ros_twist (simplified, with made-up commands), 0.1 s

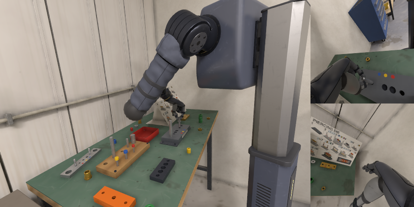R 378 -448 1212, 0 0 -100, 100 0 0, 96, tips 15 -12 123, 21 106 124, 4 106 125, -13 107 122, -28 104 102. L 370 -41 915, 0 0 -100, 43 90 0, 0, tips 16 -36 124, 17 -57 125, 7 -45 62, -10 -43 56, -22 -42 51. Base. Camera -240 598 1206, 78 -59 -21, -62 -78 -8

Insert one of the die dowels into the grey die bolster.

right_twist: {linear: {x: 0.000, y: 0.000, z: 0.000}, angular: {x: 0.00, y: 0.00, z: 0.00}}
right_gripper: {position: 0.096}
right_thumb: {thumb_x: 0.000, thumb_y: 0.000, thumb_z: 0.000}
right_index: {index_x: 0.000, index_y: 0.000, index_z: 0.000}
right_middle: {middle_x: 0.000, middle_y: 0.000, middle_z: 0.000}
right_ring: {ring_x: 0.000, ring_y: 0.000, ring_z: 0.000}
right_little: {little_x: 0.000, little_y: 0.000, little_z: 0.000}
left_twist: {linear: {x: 0.009, y: -0.004, z: -0.011}, angular: {x: 0.00, y: 0.00, z: 0.00}}
left_gripper: {position: 0.000}
left_thumb: {thumb_x: 0.000, thumb_y: 0.000, thumb_z: 0.000}
left_index: {index_x: 0.000, index_y: 0.000, index_z: 0.000}
left_middle: {middle_x: 0.000, middle_y: 0.000, middle_z: 0.000}
left_ring: {ring_x: 0.000, ring_y: 0.000, ring_z: 0.000}
left_little: {little_x: 0.000, little_y: 0.000, little_z: 0.000}
cmd_vel: {linear: {x: 0.000, y: 0.000}, angular: {z: 0.00}}
